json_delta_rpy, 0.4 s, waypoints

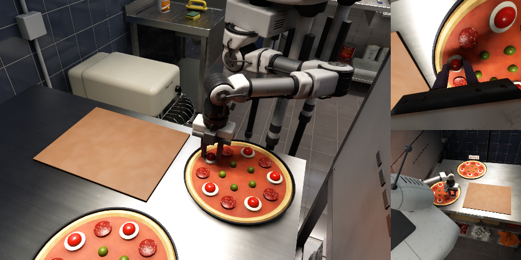R 579 228 38, 1 0 -100, -49 87 0, 34. Base. Camera 1020 640 614, -52 -58 -63, -76 64 4

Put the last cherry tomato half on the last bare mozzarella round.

{"arm": {"position": {"x": 0.1, "y": 0.0, "z": 8.3}, "rotation": {"roll": 0.0, "pitch": 0.0, "yaw": 0.1}, "grip": 0.39}, "base": {"forward": -0.1, "left": 0.0, "turn_left": 0.0}}
